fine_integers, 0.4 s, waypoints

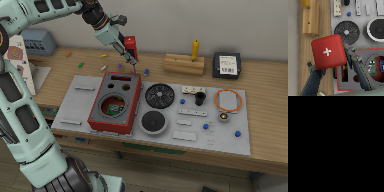R 562 -48 241, 8 -44 -89, -98 -18 -1, 41. Base. Camera -47 -259 862, 55 17 -82, 17 -98 -9
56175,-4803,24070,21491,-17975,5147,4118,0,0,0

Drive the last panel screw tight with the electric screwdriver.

56180,-4796,23970,21334,-18116,5111,3148,9,11,1
